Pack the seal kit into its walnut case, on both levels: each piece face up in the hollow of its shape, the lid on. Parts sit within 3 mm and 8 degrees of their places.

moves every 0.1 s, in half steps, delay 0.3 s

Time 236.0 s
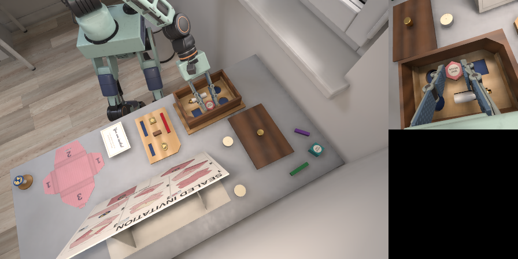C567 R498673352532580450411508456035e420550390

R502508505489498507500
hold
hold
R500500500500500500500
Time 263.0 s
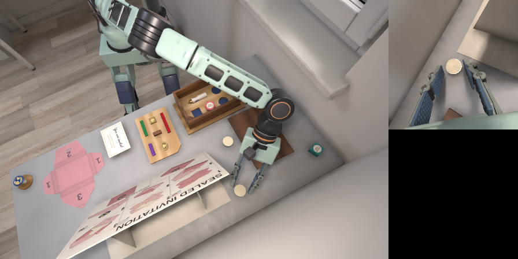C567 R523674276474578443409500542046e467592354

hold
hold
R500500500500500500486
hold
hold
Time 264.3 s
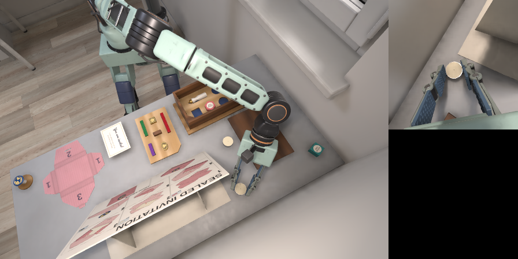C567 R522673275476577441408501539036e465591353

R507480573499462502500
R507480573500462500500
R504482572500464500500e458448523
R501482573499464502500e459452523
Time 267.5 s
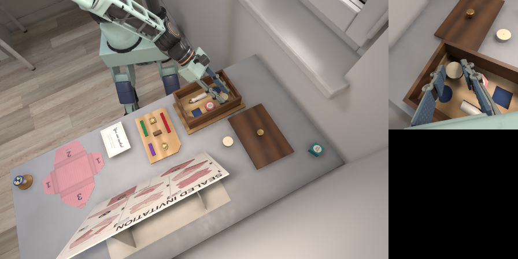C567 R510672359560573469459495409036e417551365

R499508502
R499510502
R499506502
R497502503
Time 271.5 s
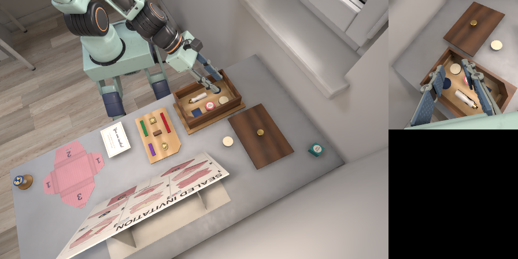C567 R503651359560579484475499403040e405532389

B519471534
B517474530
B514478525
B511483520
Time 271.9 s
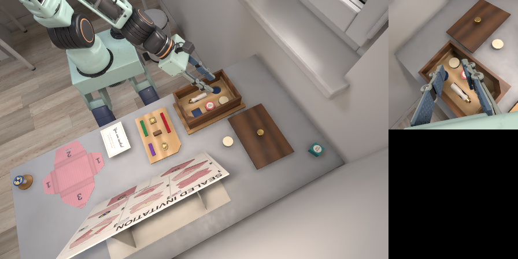C567 R498651359561579491486499401040e396532377

B507488514
B504494507
hold
hold
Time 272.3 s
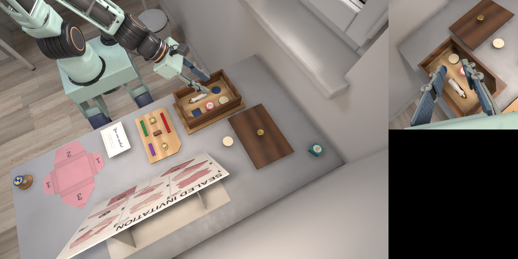C567 R494651358562579496494499400040e391532368

hold
hold
hold
R519504490498504499500
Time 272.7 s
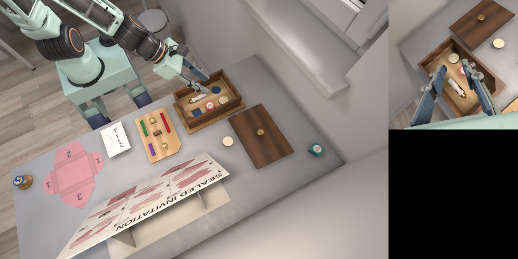C567 R494651358562579496494499400040e391532366

R542508479500510497500
R562514469498514496500
R574516461497518495500
R585520457497520495500e574534451
R590522454497522492500e576542446
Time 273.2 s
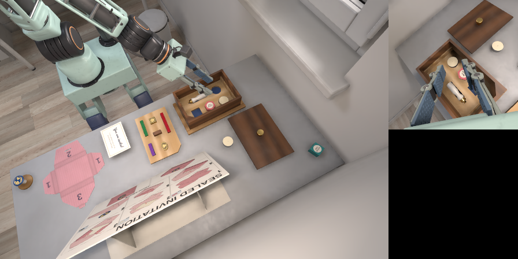C567 R498652356562578494491499400040e395533365

R589520453497522492500e573544455
R592516452497520492500
R593518451497522492500
R592518452497522492500
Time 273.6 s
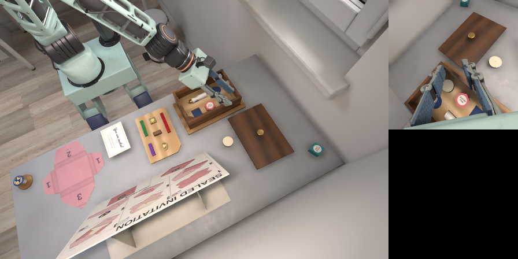C567 R519657345564574482475498403040e415543353

R590516454497522492500
R593516451497522492500
R593518451497520492500
R592518452495520490500
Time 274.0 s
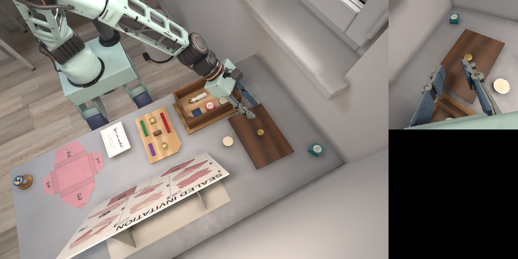C567 R536660336564571471462497408040e427551349

R594516452496522489500
R593516451498522490500
R583516456497520492500
R575514459497518492500
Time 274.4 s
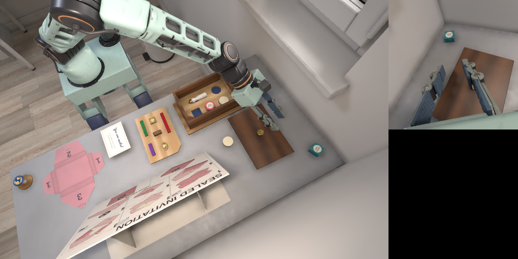C567 R559665325562566458446497416040e446570347

R557510468498514493500
R539506476500508494500
R520500486498504496500
hold
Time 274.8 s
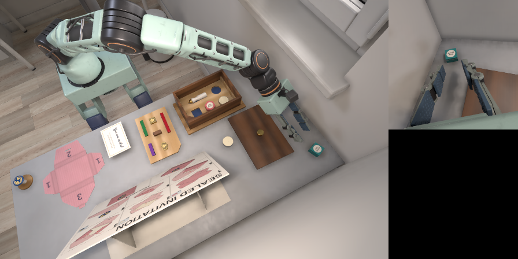C567 R576669316558562448434499425040e458588350

R501498498
hold
R503502497
R511510491
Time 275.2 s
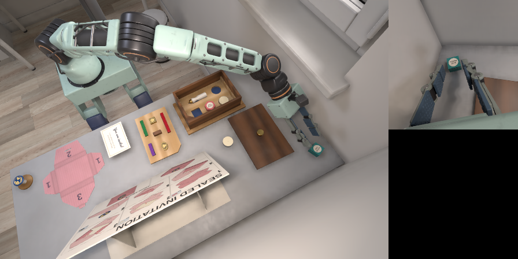C567 R580669313558561446432499427040e459591350

R519520482
R525528477501500498500
R527528475
R523524480
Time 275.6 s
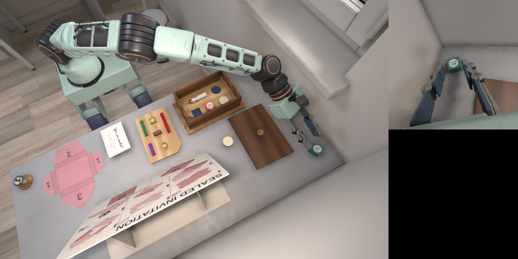C567 R581670312558561446432500427040e460593350

R515516486498500499500
R507506492
hold
hold
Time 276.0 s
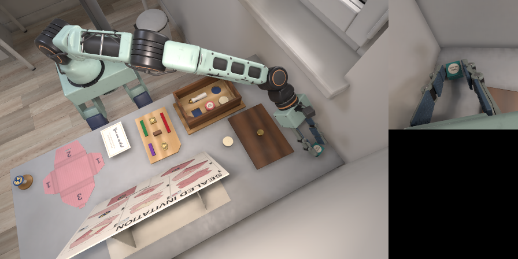C567 R587676307558561446432500427040e464605351

R500500500
R500500500500500500486
hold
hold
hold
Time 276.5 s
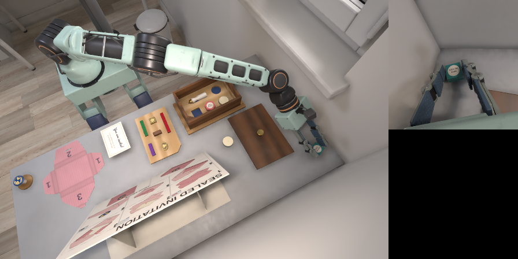C567 R587676307559560446432500427040e464606351

hold
hold
R499498502
R486490507500502500500
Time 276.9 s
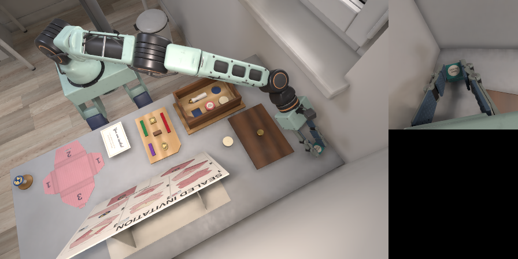C567 R587676307559560446432500427033e464606351

R471478512500504500500
R452464519502506501500
R437454524502508504500
R424446529500508503500
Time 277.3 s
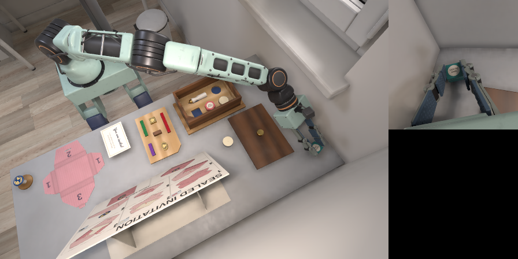C567 R585675308558560445431500427033e463603351

R415446534500510503500
R408454536500510506500
R406462538500510506500
R404476541502512504500
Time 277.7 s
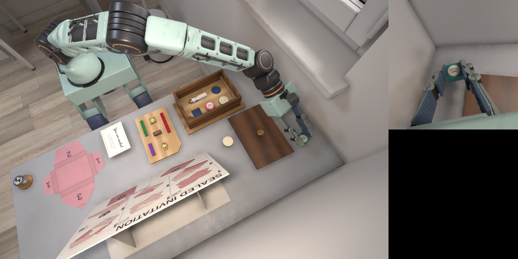C567 R571665313555560443428500431033e456584350

R400484543502512504500
R399490540500512506500
R399492540500514506500
R400494543502514504500
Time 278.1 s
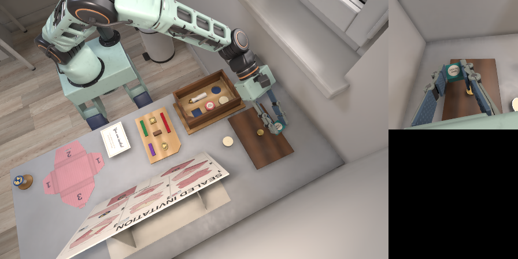C567 R550658322550562439423499436033e446566353

R400494543502512504500
R398494541502512504500
R398492541500512506500
R400492543500512506500
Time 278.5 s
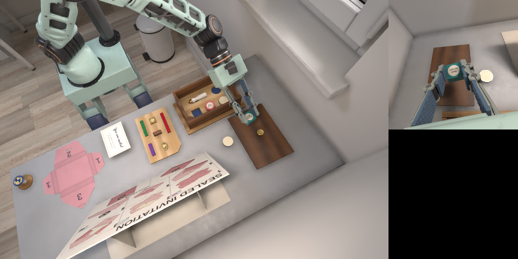C567 R525656332542563435417498444033e434551360

R400496543500512506500
R402508542502512504500
R409524540500512503500
R433548529500508503500
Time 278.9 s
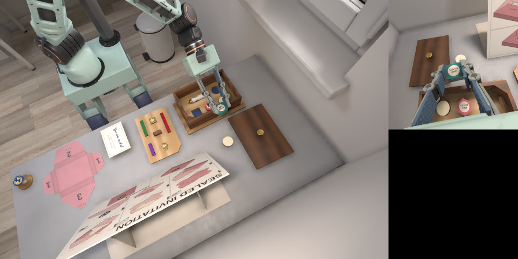C567 R506655340536564433414496450033e427545365

R462564517500504503500
R485560508
R496546505
R499522502
